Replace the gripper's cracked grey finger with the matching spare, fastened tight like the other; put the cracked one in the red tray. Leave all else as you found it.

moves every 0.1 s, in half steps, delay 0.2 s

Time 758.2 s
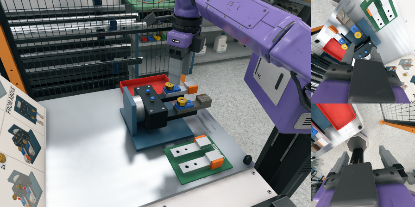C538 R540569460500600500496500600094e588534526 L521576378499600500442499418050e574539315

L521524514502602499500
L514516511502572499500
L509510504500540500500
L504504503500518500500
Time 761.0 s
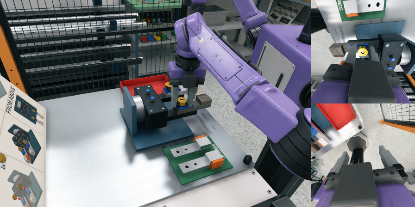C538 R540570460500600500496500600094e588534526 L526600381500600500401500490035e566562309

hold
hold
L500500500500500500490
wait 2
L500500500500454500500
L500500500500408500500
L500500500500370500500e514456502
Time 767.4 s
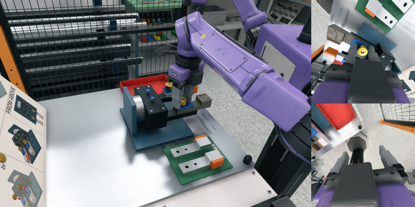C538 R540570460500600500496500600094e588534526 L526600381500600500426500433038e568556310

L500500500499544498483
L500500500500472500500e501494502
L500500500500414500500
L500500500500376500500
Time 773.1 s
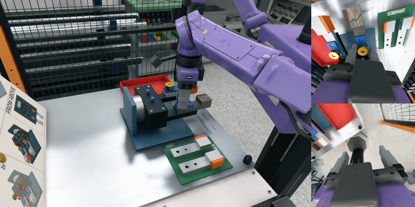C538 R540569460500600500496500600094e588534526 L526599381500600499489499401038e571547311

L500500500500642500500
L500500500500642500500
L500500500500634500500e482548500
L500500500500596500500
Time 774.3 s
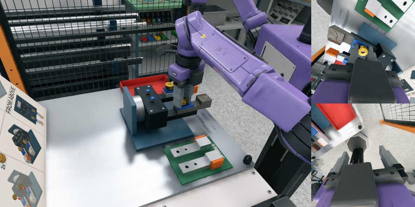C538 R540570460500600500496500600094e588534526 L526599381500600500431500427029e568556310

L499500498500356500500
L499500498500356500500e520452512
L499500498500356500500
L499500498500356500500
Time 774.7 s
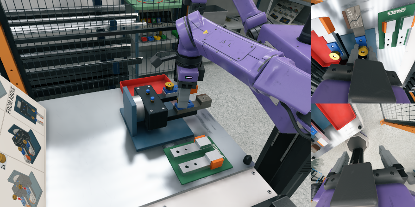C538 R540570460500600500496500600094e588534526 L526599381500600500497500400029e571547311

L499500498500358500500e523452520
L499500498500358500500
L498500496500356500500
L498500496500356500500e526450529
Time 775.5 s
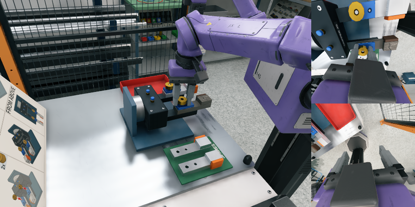C538 R540570460500600500496500600094e588534526 L526599382500600501600500506029e579531318

L501500497499360498500e531452552
L501500497499360498500
L501500497499362498500e532456560
L501500497497362499500
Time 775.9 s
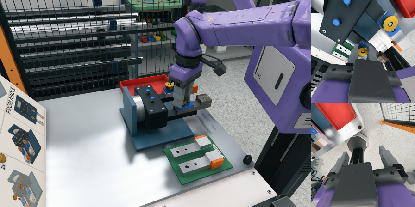C538 R540570460500600500496500600094e588534526 L526599382500600501564500577029e585522325

L501500497497362499500e534464568
L501500497498362501500
L501498497498368501500
L501498497498406501500
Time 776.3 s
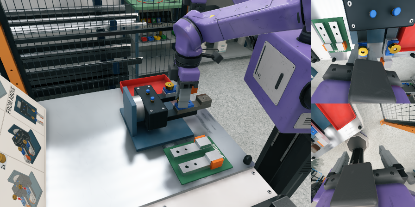C538 R540570460500600500496500600094e588534526 L526599381500600500480500598029e590515336

hold
L501498497500482500500
hold
hold
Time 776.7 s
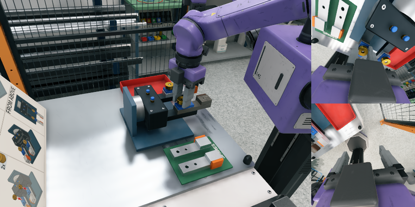C538 R540570460500600500496500600094e588534526 L526599381500600500434500576029e595512346

hold
L502500499500500500500
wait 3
L500500500500500500500
hold
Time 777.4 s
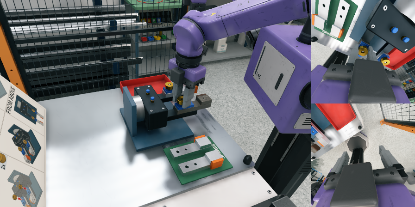C538 R540570460500600500496500600094e588534526 L526599381500600500433500574029e595511346

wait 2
L502500499499548498510
L501500497499594498500
L501500497500630500500e468526429
L499500498500640500500
L500500500500640500500e464540424
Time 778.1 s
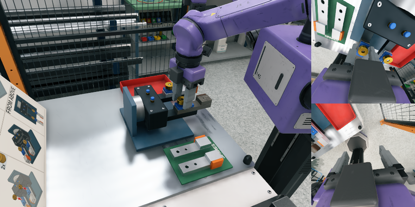C538 R540570460500600500496500600094e588534526 L526599381500600500450500587039e593512343

L500498500500640500500
L500498500500640500500
L500500500500642500500
L500500500500642500500e466550446
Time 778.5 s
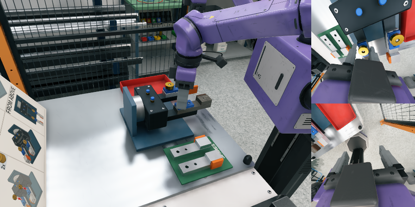C538 R540570460500600500496500600094e588534526 L526599381500600500528500596039e588518331

L500500500500642500500
L500500500500640500500
L500500500500640500500e469554460
L500500500500640500500
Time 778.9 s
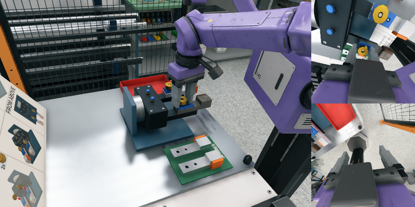C538 R540569460500600500496500600094e588534526 L526599381500600500590500545039e582526322

L500500500500642500500
L499500498500642500500
L500500500500642500500e474554475
L500500500500642500500
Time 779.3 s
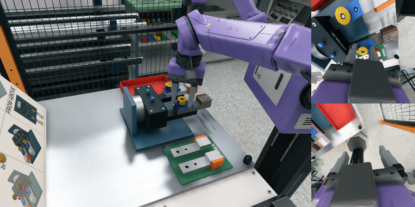C538 R540570460500600500496500600094e588534526 L526599381500600500594500465039e577535315

L500502500500640500500
L500500500500640500500
L500500500500640500500e478550487
L500500500500642500500
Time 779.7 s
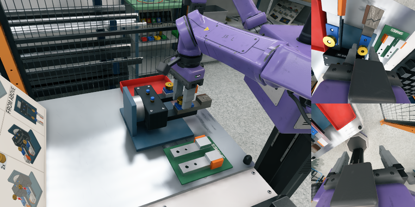C538 R540570460500600500496500600094e588534526 L526599381500600500538500408039e573543312

L500502500500642500500
L500502500500642500500e479550495
L500500500500642500500
L500500500500642500500
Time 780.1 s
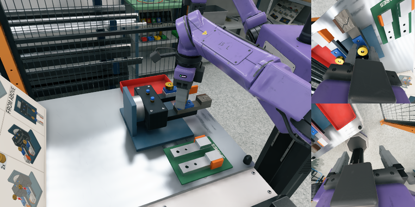C538 R540569460500600500496500600094e588534526 L526599381500600500469500405039e569551310

L500500500500634500500e482550500
L500500500499596498500
L500500500499544498482
L500500500500472500500
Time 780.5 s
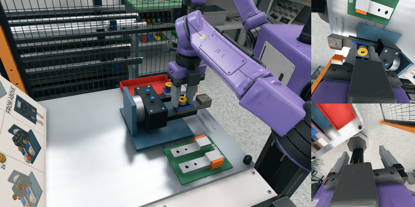C538 R540570460500600500496500600094e588534526 L526599381500600500405500467039e567559309

L500500500500414500500
L500500500500374500500
L499500498500360500500e517454503
L499500498500356500500
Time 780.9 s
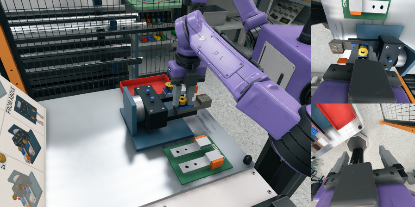C538 R540569460500600500496500600094e588534526 L526599381500600500405500470029e566560310

L499500498500356500490
L499500498500356500500e520452508
L499500498498356501500
L499500498500356500500
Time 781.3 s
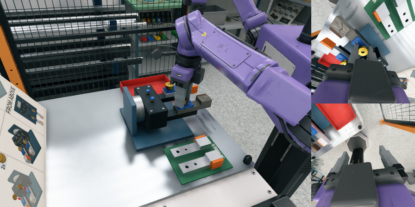C538 R540570460500600500496500600094e588534526 L526599381500600500457500410029e569552310

L499500498500356500500e522452516
L499500498500356500500
L498500496500356500500
L498500496499358498500e523450524
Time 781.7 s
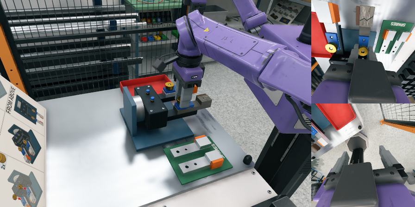C538 R540570460500600500496500600094e588534526 L526599382500600500537500407028e573543312

L498500496499358498500
L498500496499356498500e526450529
L500500496499356498500
L500500496497356499500e531448538
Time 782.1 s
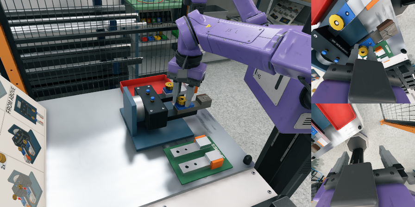C538 R540569460500600500496500600094e588534526 L526599382500600500594500465028e577535315

L500500496497356499500
L500500496499358498500
L500500496499360498500e533450553
L501500497499362498500
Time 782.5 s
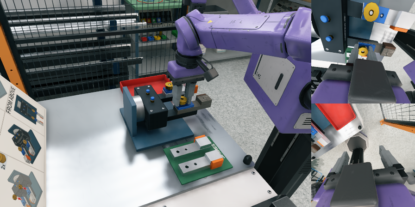C538 R540570460500600500496500600094e588534526 L526599382500600500589500545028e582526321

L501500497499362498500e532456560
L501500497500362500500
L501500497500360500500
L501500497500360500500e534466572
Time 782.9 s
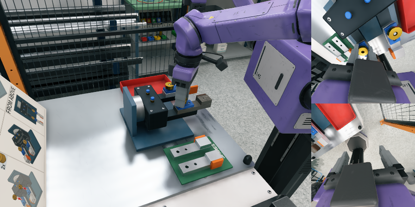C538 R540570460500600500496500600094e588534526 L526599382500600500529500596028e588518331

L501500497499368498500
L501500497500406500500
hold
L501500497498482501500
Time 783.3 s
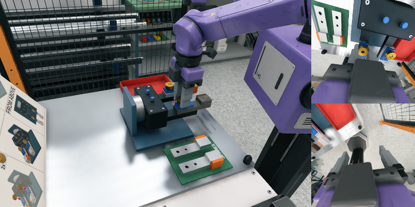C538 R540570460500600500496500600094e588534526 L526599381500600500452500588028e593512342

hold
hold
hold
L502500499499546498510
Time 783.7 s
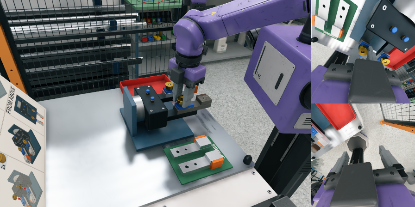C538 R540570460500600500496500600094e588534526 L526599381500600500434500575028e595511346

L502500499499592498500e477518446
L502500499500628500500
L499500498500640500500
L499500498500642500500e465540426
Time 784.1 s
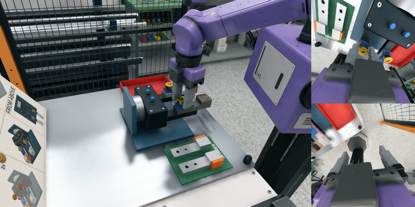C538 R540570460500600500496500600094e588534526 L526599381500600500450500586038e593512343

L500500500500642500500
L500500500500642500500
L500500500500642500500e466548441
L500500500500640500500
